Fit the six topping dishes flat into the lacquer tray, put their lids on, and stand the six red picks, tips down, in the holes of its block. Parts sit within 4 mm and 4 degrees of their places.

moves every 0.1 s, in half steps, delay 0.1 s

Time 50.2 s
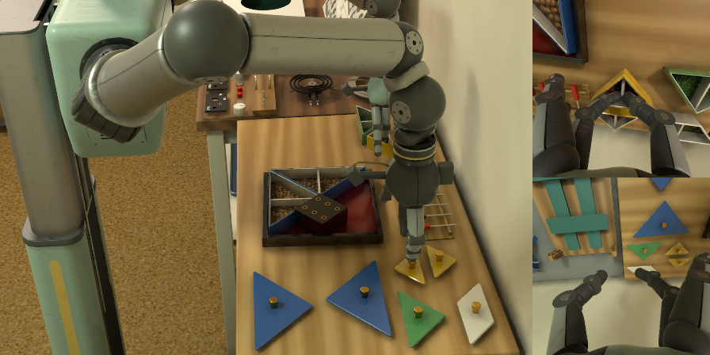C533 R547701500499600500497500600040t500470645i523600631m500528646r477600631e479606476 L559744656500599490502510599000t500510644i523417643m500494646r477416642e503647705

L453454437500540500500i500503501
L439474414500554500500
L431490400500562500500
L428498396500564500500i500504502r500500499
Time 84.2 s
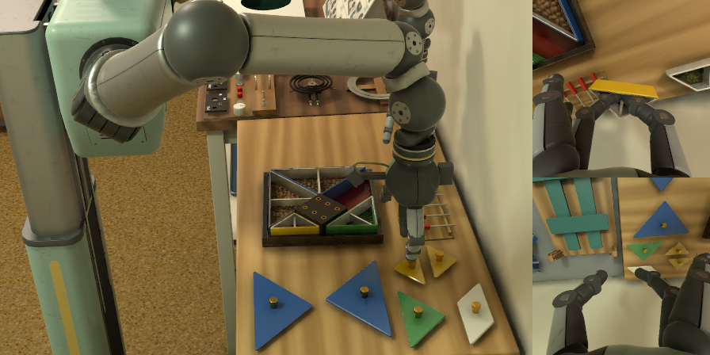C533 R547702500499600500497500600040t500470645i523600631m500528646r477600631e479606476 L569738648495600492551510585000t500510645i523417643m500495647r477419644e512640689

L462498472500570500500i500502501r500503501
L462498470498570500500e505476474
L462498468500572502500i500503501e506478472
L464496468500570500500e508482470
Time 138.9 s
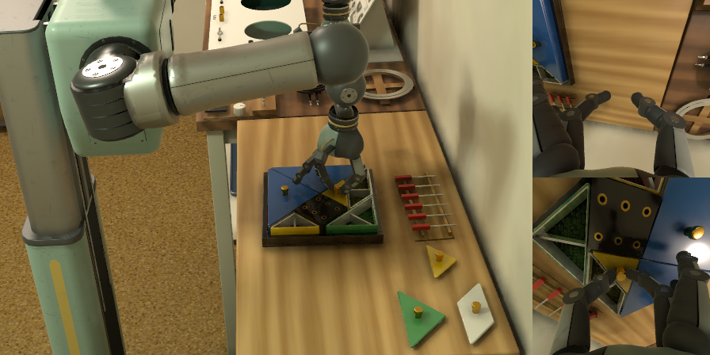C533 R529748608494600503412493547014t500483645i523583643m500514646r477583643e522642540 L535726684500599485502515599029t500524645i523397629m500477646r477403634e472642730

R498494498m500500499
R498474494500502500500t500495500i500501499m500505500r500501499
R501456488500504500500t500490500i500510494m500510500r500510494
R508448464502512498500t500488500i500513492m500512501r500513492
R518448437502520498500i500512492m500510500r500512491
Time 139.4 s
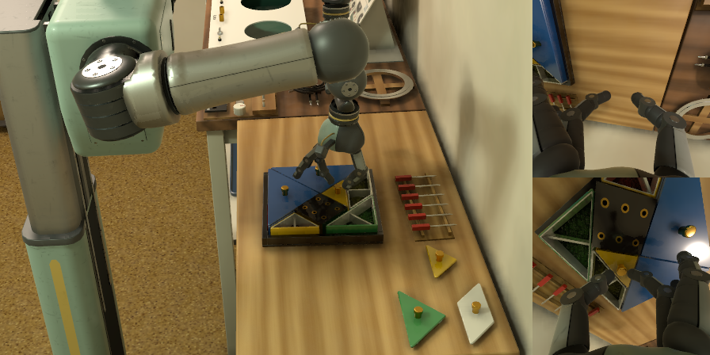C533 R529742606494600504413493549026t500477645i523588640m500521646r477588640e522638535 L535726685500599484502516599029t500524645i523397629m500477646r477403634e472642730

R527466409500530500500i500508494m500506500r500508494e489476415
R534486394500536502500m500503500e485490409
R536496386502538502500i500504497r500505496e481504403
R537498384502540500500i500504496r500504496e475506402
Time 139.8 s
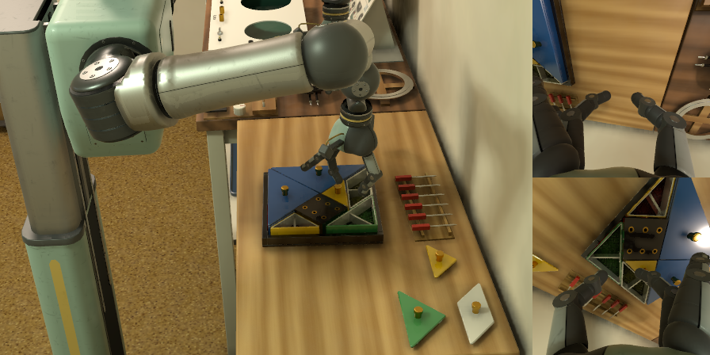C533 R536736586495600506427493568040t500470645i523598633m500528646r477597634e518635513 L535726684500599485502515599029t500524645i523397629m500477646r477403634e472642730

R535500384500540500500i500504496r500504496e471506410
R537500382500540500500r500504496e467508416
R537498382502540502500r500502498e462510420
R537498382502542502500e460508426
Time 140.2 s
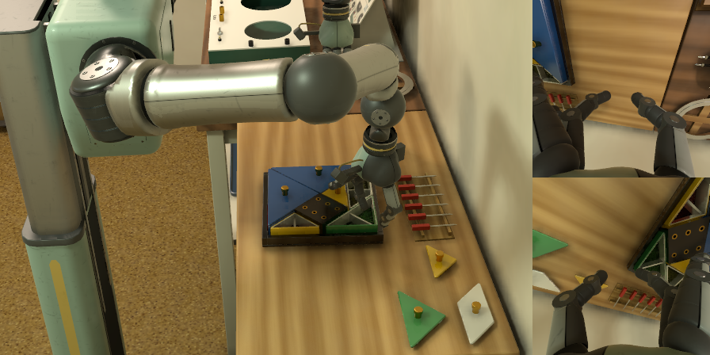C533 R545736561497600508451491587040t500470645i523598633m500528646r477598633e510636493 L535726684500599484502516599029t500524645i523397629m500477646r477403634e471642730

R537498382502540502500
R535500384502538502500r500502498
R534506392502538500500
R529512403500534500500
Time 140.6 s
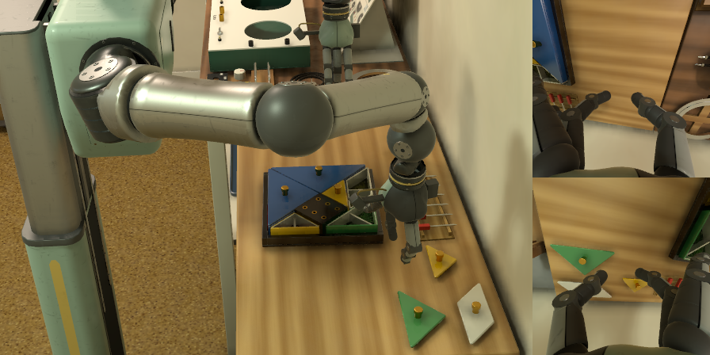C533 R553736536498599511480489597040t500470645i523598633m500528646r477596635e501639479 L535726684500599485502515599029t500524645i523397629m500477646r477403634e471642730

R520528431500522502500r500504496
R510544459500514502500e502518498
R505550482
R500546496
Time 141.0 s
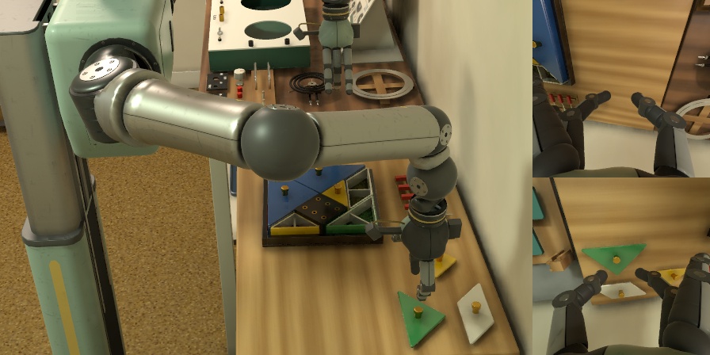C533 R557744522498599512496488599041t500470645i523598633m500528646r477595635e500643477 L535726684500599485502515599029t500524645i523397629m500477646r477403634e472642730

R498532500500500498500
R498516500
hold
hold
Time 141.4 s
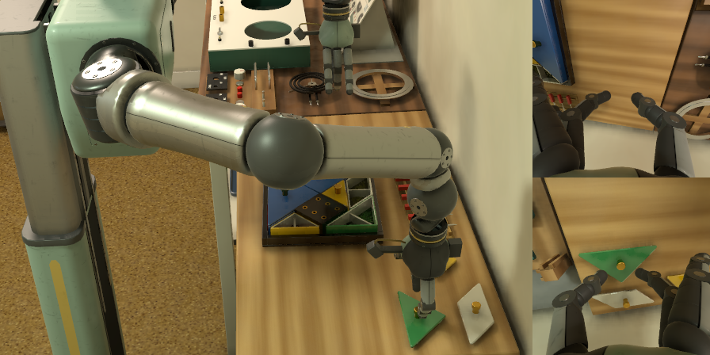C533 R558750522499599512496488599041t500470645i523598633m500528646r477595635e501646477 L535726684500599485502515599029t500524645i523397629m500477646r477403634e471642730

hold
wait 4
R498498502
hold
hold
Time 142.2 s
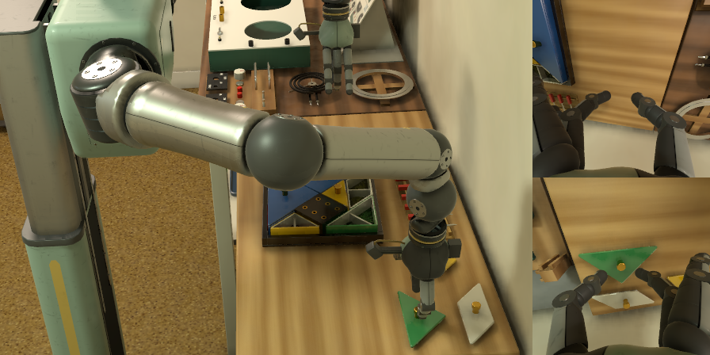C533 R558750522499599512496488599041t500470645i523598633m500528646r477595635e501646477 L535726684500599485502515599029t500524645i523397629m500477646r477403634e471642730

hold
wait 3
R498502500t500503500m500497500r500507494
R496506502t500505500m500496500
R496514502m500496500r500507494
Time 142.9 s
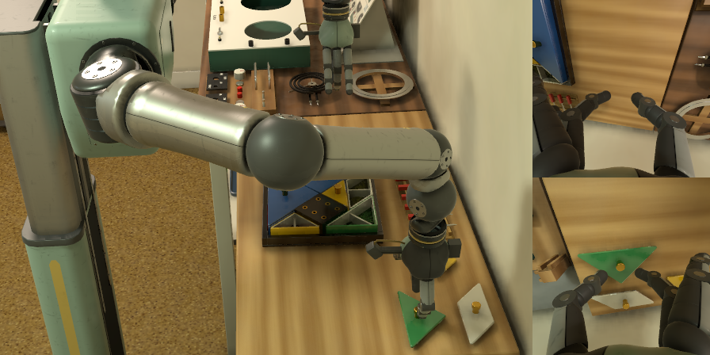C533 R558751523499599512496488599037t500472645i523598633m500526646r477598633e501646478 L535726684500599485502515599029t500524645i523397629m500477646r477403634e471642730

R498520502t500505500m500496500
R498524502t500504500m500496500
R498522500t500504500m500496500
R498516498t500504500m500496500
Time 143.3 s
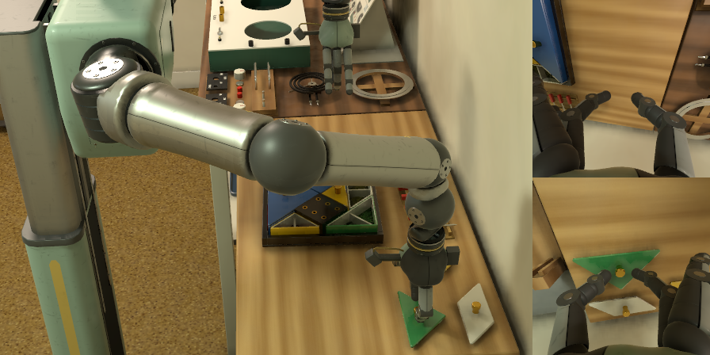C533 R557756523499599512496488599027t500477645i523598633m500522646r477601630e502649478 L535726684500599485502515599029t500524645i523397629m500477646r477403634e471642730

R498510500t500504500m500496500
Rt500504500m500496500
Rt500504500m500496500
Rt500504500m500496500
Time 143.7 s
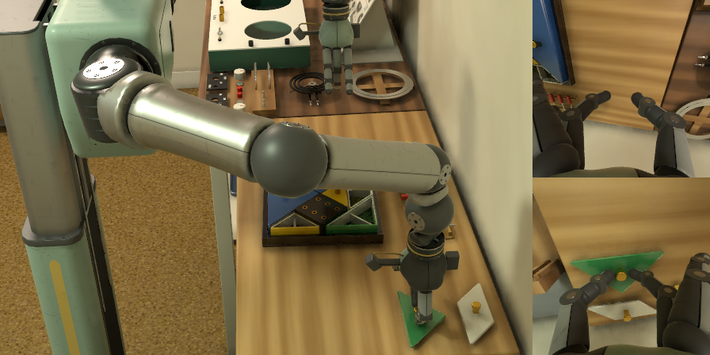C533 R557757523499599512496488599018t500481645i523598633m500517646r477601630e503650479 L535726684500599485502515599029t500524645i523397629m500477646r477403634e471642730

Rt500504500m500496500
Rt500504500m500496500
Rt500499500m500496500
Rt500506498i500503497m500490496r500500499
R498498500t500514494i500501500m500479490r500497502
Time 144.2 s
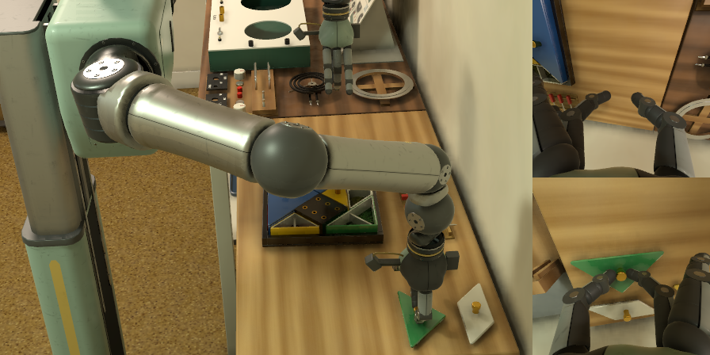C533 R557757523499599512496488599013t500483645i523598633m500513647r477601631e502650479 L535726684500599485502515599029t500524645i523397629m500477646r477403634e472642730

R498492498t500521490i500497502m500471483r500494505
R498480498t500517492i500495504m500476487r500494505
R498456502t500512496i500494505m500484493r500495504
R496436506500502500500t500509497i500493505m500488495r500496503
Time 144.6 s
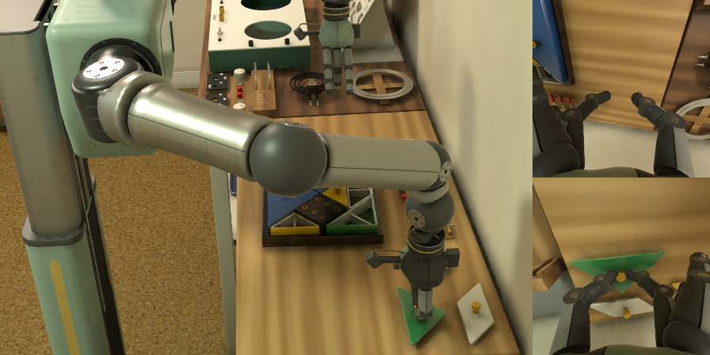C533 R557753523499599512496488599010t500485644i523594637m500512646r477593638e502648478 L535726684500599485502515599029t500524645i523397629m500477646r477403634e471642730

R491426522500510500500t500510496i500495503m500486494e498464504
R484432543500516500500t500512495i500497502m500483492
R476454575500526500500t500515494i500496502m500480491r500498501
R468478602500536500500t500516493i500495503m500477489
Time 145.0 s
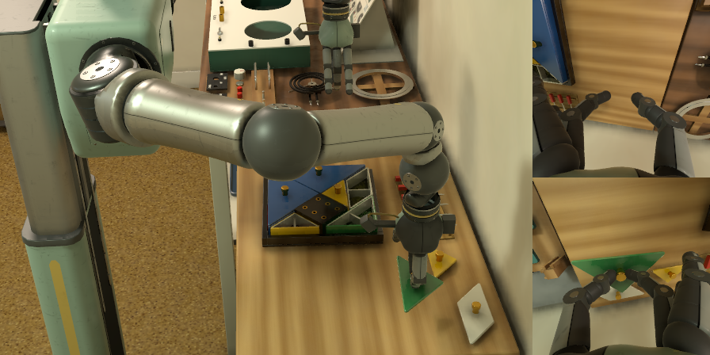C533 R554740533501599512508488599010t500485644i523588640m500512646r477589640e501642478 L535726684500599485502515599029t500524645i523397629m500477646r477403634e471642730

R464492614500540500500t500518492i500496502m500474487e537504546
R463496620500542500500t500520490i500496502m500471484r500497501e543502556
R463498618502544500500r500496502e544506565
R461498622502544500500i500497501r500495503e548508579
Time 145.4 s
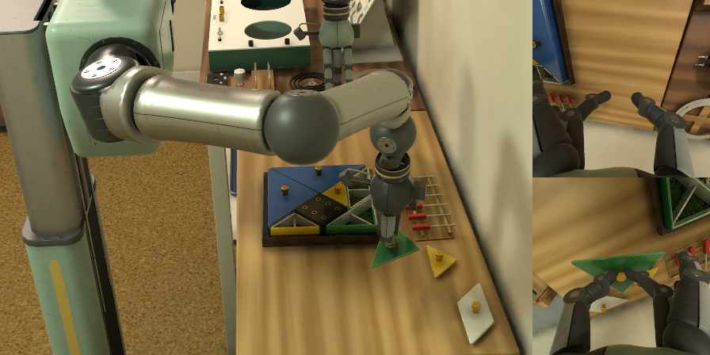C533 R547739559505599511539488592009t500485644i523583643m500512646r477586641e510643490 L535726684500599485502515599029t500524645i523397629m500477646r477403634e472642730

R463498616502542500500i500497501r500495503e545510585
R464502614502542502500i500497501e543510593
R469510596502536500500i500497501r500498501
R476518575502528500500
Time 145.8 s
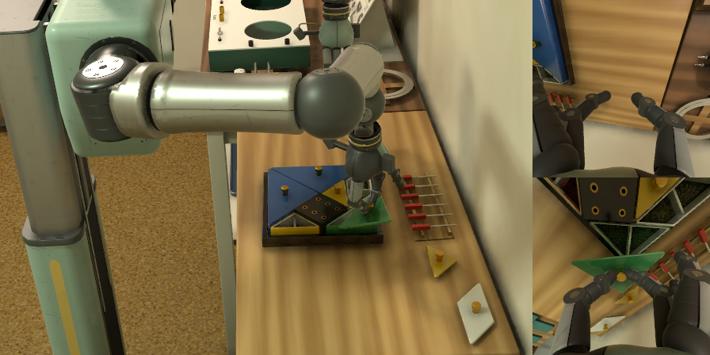C533 R540740583508599509564488576009t500485644i523579644m500512646r477581644e519645509 L535726685500599485502515599029t500524645i523397629m500477646r477403634e472642730

R484520543502518500500
R493516516500508500500
R498508502
R498502498
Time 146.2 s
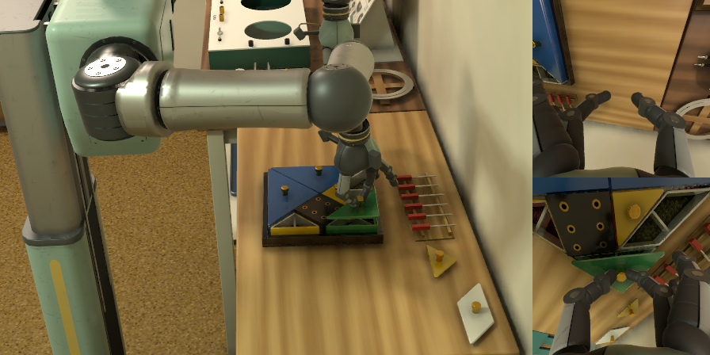C533 R538744589508599508570488570009t500485644i523578645m500512646r477581644e521648515 L535726684500599485502515599029t500524645i523397629m500477646r477403634e472642730

hold
hold
hold
hold
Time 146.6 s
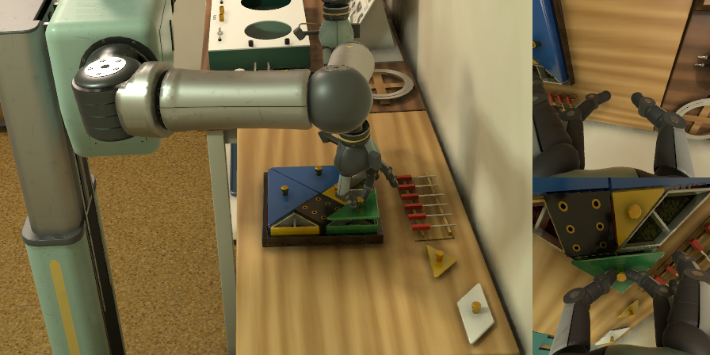C533 R538744589508599508570488570009t500485644i523578645m500512646r477581644e521648515 L535726684500599485502515599029t500524645i523397629m500477646r477403634e472642730

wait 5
R498498496
hold
hold
hold
R496498500498502500500
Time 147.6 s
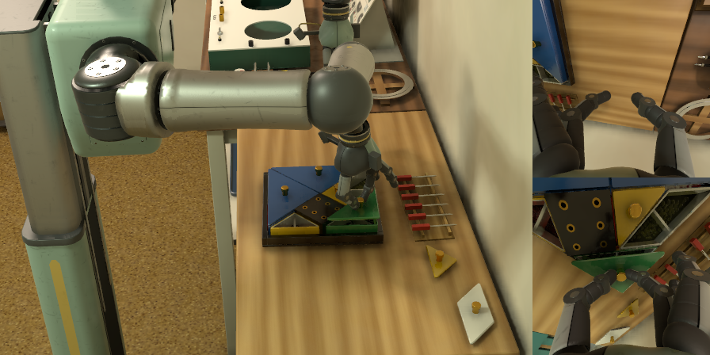C533 R538744589508599508570488570009t500485644i523578645m500512646r477581644e521648515 L535726684500599485502515599029t500524645i523397629m500477646r477403634e472642730

hold
R496500500496500500500
R496502500496500502500
R496508498
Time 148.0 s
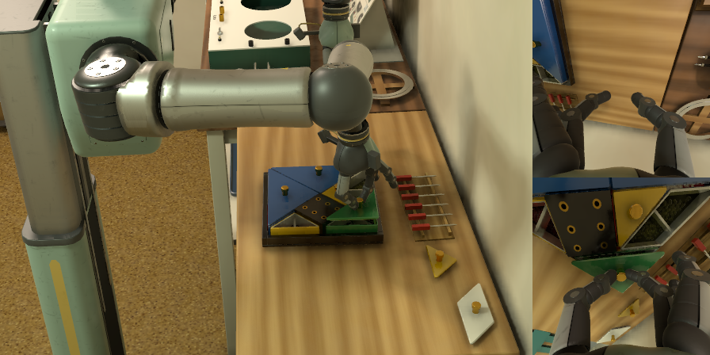C533 R537745590508600506571491570009t500485644i523578645m500512646r477581644e521648517 L535726684500599485502515599029t500524645i523397629m500477646r477403634e472642730

R496514498
R498516498
R498514498
R498506498
